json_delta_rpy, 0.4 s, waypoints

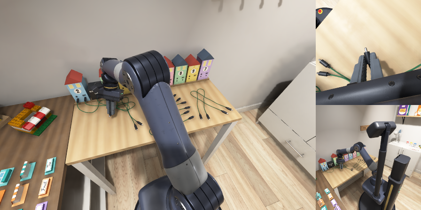R 505 231 64, -36 22 -91, 52 85 0, 11. Base. Head -16 48. Camera 17 132 600, 64 -19 -74, -28 -96 0

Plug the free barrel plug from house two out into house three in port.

{"arm": {"position": {"x": 30.5, "y": -42.1, "z": 7.5}, "rotation": {"roll": 0.4, "pitch": 0.2, "yaw": -35.8}, "grip": 0.00}, "head": {"pan": 0.6, "tilt": 0.0}}
